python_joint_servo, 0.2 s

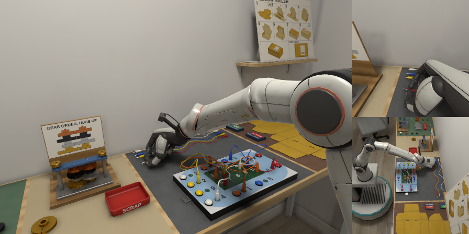R joints 6 22 93 41 36 -29, 777 80 -2, 10 55 -83, 98 -18 0, 0, tips 25 52 154, 26 77 156, 10 61 92, -14 58 83, -30 58 75. Torso joints 296. Base. Camera 90 313 419, 84 -44 -31, -48 -88 -3
arm.servo_j([0.100, 0.383, 1.620, 0.719, 0.631, -0.511])
arm.gripper.move(0.000)
arm.move_thumb(0.025, 0.052, 0.154)
arm.move_index(0.026, 0.077, 0.156)
arm.move_middle(0.010, 0.061, 0.092)
arm.move_ring(-0.014, 0.058, 0.083)
arm.move_little(-0.030, 0.058, 0.075)
torso.move(0.296)
base.move(0.000, 0.000, 0.000)

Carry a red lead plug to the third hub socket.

arm.servo_j([0.096, 0.382, 1.623, 0.710, 0.623, -0.501])
arm.move_thumb(0.025, 0.059, 0.152)
arm.move_index(0.027, 0.071, 0.153)
arm.move_middle(0.010, 0.062, 0.090)
arm.move_ring(-0.014, 0.059, 0.080)
arm.move_little(-0.030, 0.059, 0.073)
